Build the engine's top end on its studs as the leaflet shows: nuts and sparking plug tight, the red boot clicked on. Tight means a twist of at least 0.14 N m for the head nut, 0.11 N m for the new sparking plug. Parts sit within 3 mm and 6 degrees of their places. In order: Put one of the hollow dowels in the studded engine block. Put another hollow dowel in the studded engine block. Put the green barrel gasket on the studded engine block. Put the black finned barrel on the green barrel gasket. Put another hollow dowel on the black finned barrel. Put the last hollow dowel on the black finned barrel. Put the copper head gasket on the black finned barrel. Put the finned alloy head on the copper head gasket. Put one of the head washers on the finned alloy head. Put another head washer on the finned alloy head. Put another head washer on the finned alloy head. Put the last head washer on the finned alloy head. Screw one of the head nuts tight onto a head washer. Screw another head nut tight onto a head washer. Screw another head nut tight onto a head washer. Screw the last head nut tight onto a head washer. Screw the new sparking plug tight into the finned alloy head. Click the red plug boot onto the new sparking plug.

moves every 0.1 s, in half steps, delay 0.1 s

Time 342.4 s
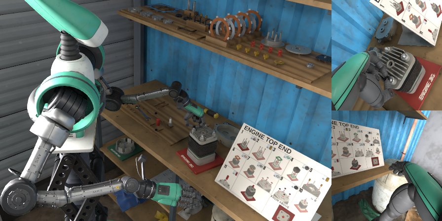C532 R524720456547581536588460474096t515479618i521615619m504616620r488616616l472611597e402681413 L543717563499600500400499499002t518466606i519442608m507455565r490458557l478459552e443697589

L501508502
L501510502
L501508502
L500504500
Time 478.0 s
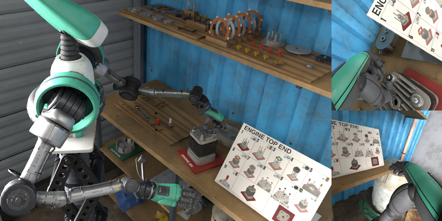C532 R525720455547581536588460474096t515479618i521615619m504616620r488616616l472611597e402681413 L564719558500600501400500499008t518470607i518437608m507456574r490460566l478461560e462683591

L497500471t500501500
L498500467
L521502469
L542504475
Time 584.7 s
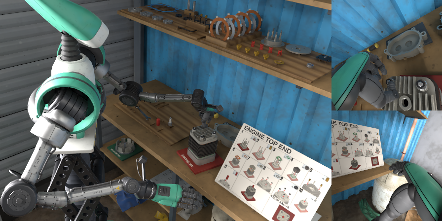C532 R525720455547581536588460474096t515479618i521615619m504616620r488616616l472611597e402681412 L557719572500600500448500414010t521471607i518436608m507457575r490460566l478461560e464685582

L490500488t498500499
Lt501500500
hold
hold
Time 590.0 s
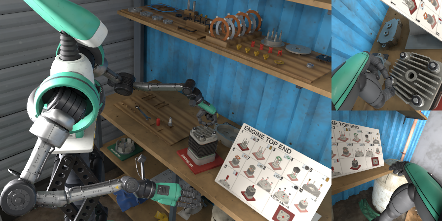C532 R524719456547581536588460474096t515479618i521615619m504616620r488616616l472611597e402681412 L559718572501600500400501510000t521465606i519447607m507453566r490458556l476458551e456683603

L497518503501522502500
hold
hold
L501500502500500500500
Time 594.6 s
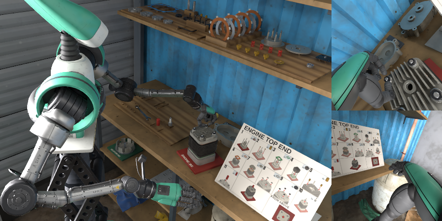C532 R524720456547581536588460474096t515479618i521615619m504616620r488616616l472611597e402681413 L558720571500600500410500457006t518468606i518438608m506456574r490460566l478461560e458686594

Lt500502500m500500501
Li501505500
Lt500495498i500505497m500500499l500500499
Lt501487494i502512492m500500497r500500497l501500498
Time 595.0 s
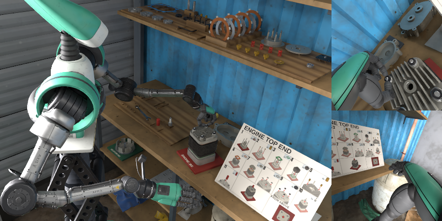C532 R524720456547581536588460474096t515479618i521615619m504616620r488616616l472611597e402681413 L558720572500600500409500458005t518469606i519441609m506457575r490460566l478461560e457686595

Lt502480489i504517487l501500497
Li504517488m500500497r500500497
Lt503480489i504518489m500500497r500500497l501499497
Li504518488m500500497
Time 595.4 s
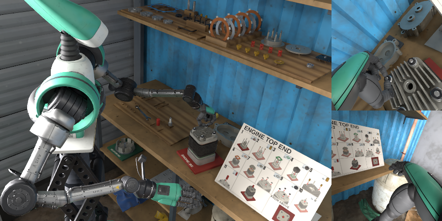C532 R524720456547581536588460474096t515479618i521615619m504616620r488616616l472611597e402681412 L558720572500600500409500458002t517466606i518442607m506457572r490460563l479461557e457686594

Lm500500497r500500497l500499498
Lt502480487m500500497r500499497l500500498
L500502500
L500504500m500500497r500499497l500499498
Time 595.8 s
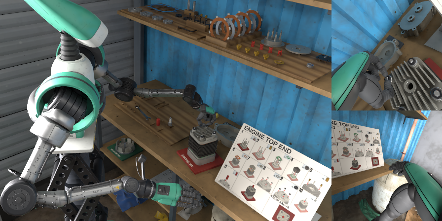C532 R524720456547581536588460474096t515479618i521615619m504616620r488616616l472611597e402681413 L558720572500600500409500458001t518466606i518442608m507456567r490460559l479460554e457686595

L500506500
L500508500
L500508500501500502500m500499498r500499499l500499499
hold
hold
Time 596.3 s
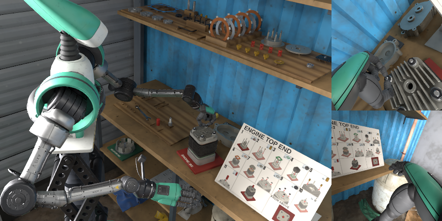C532 R524720456547581536588460474096t515479618i521615619m504616620r488616616l472611597e402681413 L558720572500600500409500458001t518466606i518442608m507456564r490458557l478459552e457686594

L500508500500514500500
L500510500500530500500
L501510502498536501500
L501510502500538503500
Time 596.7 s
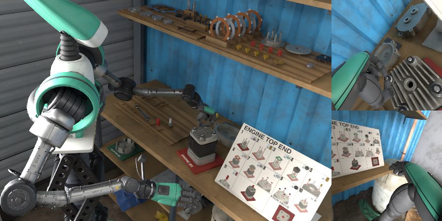C532 R524720456547581536588460474096t515479618i521615619m504616620r488616616l472611597e402681413 L558720572501600500405501467002t518466606i518442608m507455563r490458556l478458551e456686596

L501510502500538503500
L501510502501534502500
L501510502500522500500
hold
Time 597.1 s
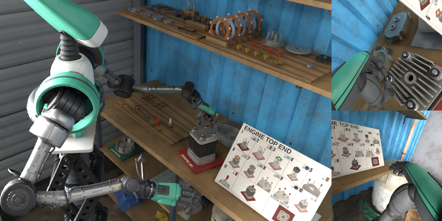C532 R524720456547581536588460474096t515479618i521615619m504616620r488616616l472611597e402681413 L558720572500600501400500495002t518466606i518442608m507455563r490458556l478458551e455685601

hold
L500510500500516503500
L500510500500530503500
L500510500501538502500
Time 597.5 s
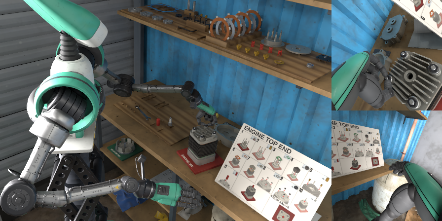C532 R524720456547581536588460474096t515479618i521615619m504616620r488616616l472611597e402681412 L558720572500600500400500503002t519466606i518442608m507455563r490458556l478458551e455684603

L498510501500538500500
L498510501498538501500
L500510500500536503500
L500510500501524502500
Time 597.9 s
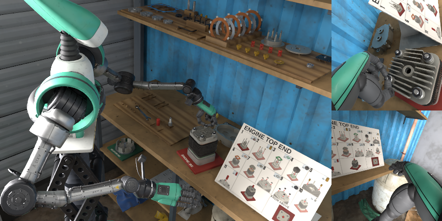C532 R524720456547581536588460474096t515479618i521615619m504616620r488616616l472611597e402681413 L558720571501600500404501526002t519466606i518442608m507455563r490458556l478458551e455682605

hold
L498510501
hold
L498510501501502502500
L498510501501514502500
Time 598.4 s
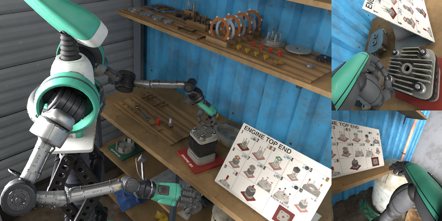C532 R524720456547581536588460474096t515479618i521615619m504616620r488616616l472611597e402681413 L558720571501600500407501536002t519466606i518442608m507455563r490458556l478458551e456681606

L498510501500524503500
L498510501498520501500
L498510501500510500500
hold
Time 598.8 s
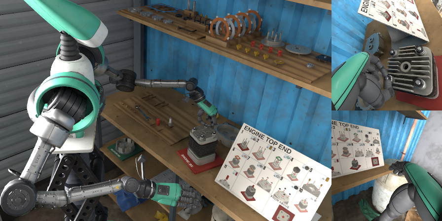C532 R524720456547581536588460474096t515479618i521615619m504616620r488616616l472611597e402681413 L558720571500600500411501546002t519466606i518442608m507455563r490458556l478458551e457680606

hold
L501500502500500500500
hold
hold
hold
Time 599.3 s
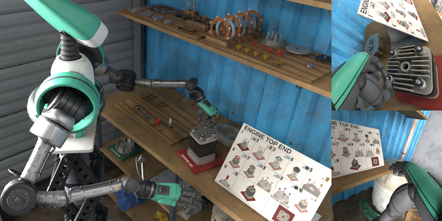C532 R524720456547581536588460474096t515479618i521615619m504616620r488616616l472611597e402681412 L559720571501600500412501547002t519466606i518442608m507455563r490458556l478458551e457680606

L500500500500500500500
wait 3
Lt500481488i504518488r500499499
Lt500490495i502509495
Lt500501500i500501500r500501500
Li500499500r500501501
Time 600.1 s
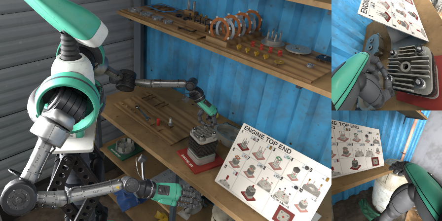C532 R524720456547581536588460474096t515479618i521615619m504616620r488616616l472611597e402681412 L559720571501600500411501546002t519466606i518442608m507455563r490457556l478458551e457680606

Lt500502500i500498500
Lt500502500i500498500
Lt500501500
L500498500t500503500i499496500
L498494501501502502500t500502500m500500502r500500501l500501501
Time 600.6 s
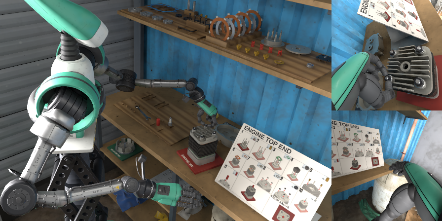C532 R524720456547581536588460474096t515479618i521615619m504616620r488616616l472611597e402681412 L559720571501600500412501547006t519468606i518440608m507455563r490458557l478458551e457680606

Lt499501500m500501506r500501504l500500503
Lm500502507l500501504
Lm500501507r500501506l501503504
Lt499500500m500500505l501502504
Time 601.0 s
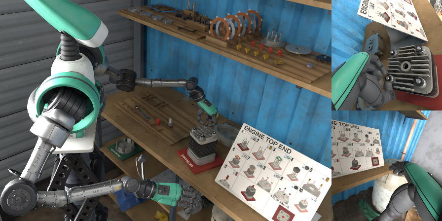C532 R524720456547581536588460474096t515479618i521615619m504616620r488616616l472611597e402681412 L558719572500600500412500548008t518470606i518436608m507457570r490459560l478459555e457680606

Lr500500504l501501504
L500498500500492500500
L499498498500480500500m500499501r500500502
L499496498500462500500
